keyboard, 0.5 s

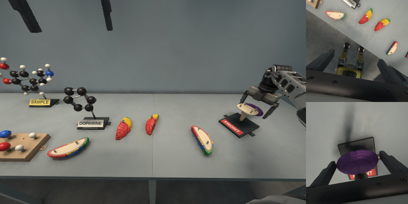R 539 390 455, 0 100 0, 43 0 -90, 110. L -145 5 246, 0 100 0, 93 0 36, 110. Base. Camera 487, 0 60 80, 100 0 0

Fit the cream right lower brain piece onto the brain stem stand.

R> a14 r33 s6 e1
